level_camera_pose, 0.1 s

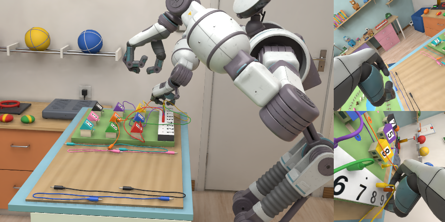R 18 598 2149, 21 77 61, -95 0 33, 6, tips 23 39 133, 27 77 134, 9 54 90. L -62 283 1354, 0 100 0, 99 0 -11, 8, tips 24 -39 133, 26 -79 135, 9 -54 93. Base. Camera 688, 1 28 96, 100 -5 0
R505649787521577561405500533006t500500500i500500500m500500500 L485571588500600500599500489008t500500500i500500500m500500500 B500500500

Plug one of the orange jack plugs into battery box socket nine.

R504647787521577560405500533012t501497501i499505501m500500503 L485571589500600500599500489008m500500499
